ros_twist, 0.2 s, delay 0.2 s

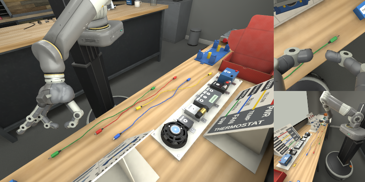R 169 -568 944, 12 -50 -86, -93 -36 8, 21, tips 0 -24 158, 30 122 159, 0 21 160, -30 122 159. Base. Camera 544 -732 1356, -25 70 -67, 95 29 -5

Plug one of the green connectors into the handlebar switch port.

twist: {linear: {x: -0.037, y: -0.052, z: -0.028}, angular: {x: 0.08, y: -0.01, z: -0.71}}
gripper: {position: 0.022}
thumb: {thumb_x: 0.000, thumb_y: 0.000, thumb_z: 0.000}
index: {index_x: 0.000, index_y: 0.000, index_z: 0.000}
middle: {middle_x: 0.000, middle_y: 0.000, middle_z: 0.000}
ring: {ring_x: 0.000, ring_y: 0.000, ring_z: 0.000}
cmd_vel: {linear: {x: 0.000, y: 0.000}, angular: {z: 0.00}}
